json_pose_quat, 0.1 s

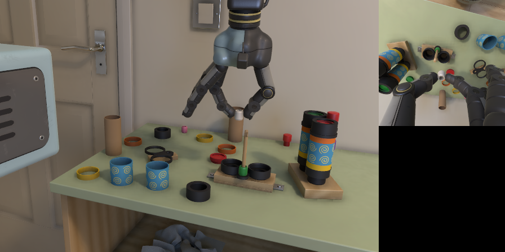R 703 -87 952, 20 5 -98, -27 96 0, 14, tips 0 -21 176, 30 106 171, 0 17 178, -30 107 171. Camera -14 -318 1144, 86 42 -30, 44 -90 3
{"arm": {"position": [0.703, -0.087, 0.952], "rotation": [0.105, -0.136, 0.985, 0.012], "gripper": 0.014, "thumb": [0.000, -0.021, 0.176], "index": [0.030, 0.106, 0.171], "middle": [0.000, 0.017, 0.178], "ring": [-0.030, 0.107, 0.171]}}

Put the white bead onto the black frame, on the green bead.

{"arm": {"position": [0.687, -0.109, 0.954], "rotation": [0.102, -0.136, 0.985, 0.012], "gripper": 0.000, "thumb": [0.000, -0.017, 0.175], "middle": [0.000, 0.011, 0.176]}}
